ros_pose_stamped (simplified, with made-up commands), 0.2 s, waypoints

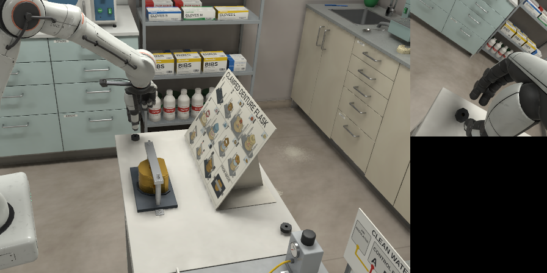R 557 359 82, 0 -1 -100, 23 97 -1, 37, tips 21 37 176, 34 96 178, 9 95 178, -14 57 94, -30 56 85. Base. Camera 225 -909 824, 37 77 -52, 91 -40 6
pose: {position: {x: 0.5567, y: 0.3588, z: 0.0820}, orientation: {x: 0.114, y: 0.994, z: -0.003, w: 0.003}}
gripper: {position: 0.0370}
thumb: {thumb_x: 0.0211, thumb_y: 0.0372, thumb_z: 0.1763}
index: {index_x: 0.0339, index_y: 0.0956, index_z: 0.1784}
middle: {middle_x: 0.0089, middle_y: 0.0953, middle_z: 0.1779}
ring: {ring_x: -0.0142, ring_y: 0.0571, ring_z: 0.0937}
little: {little_x: -0.0304, little_y: 0.0555, little_z: 0.0848}
base: {forward: 0.0000, left: 0.0000, turn_left: 0.000}

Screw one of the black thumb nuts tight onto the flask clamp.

pose: {position: {x: 0.5566, y: 0.3621, z: 0.0488}, orientation: {x: 0.092, y: 0.996, z: 0.002, w: 0.001}}
gripper: {position: 0.0371}
thumb: {thumb_x: 0.0208, thumb_y: 0.0370, thumb_z: 0.1767}
index: {index_x: 0.0340, index_y: 0.0958, index_z: 0.1785}
middle: {middle_x: 0.0089, middle_y: 0.0954, middle_z: 0.1779}
ring: {ring_x: -0.0140, ring_y: 0.0575, ring_z: 0.0941}
little: {little_x: -0.0303, little_y: 0.0556, little_z: 0.0846}
base: {forward: -0.0001, left: -0.0002, turn_left: 0.000}
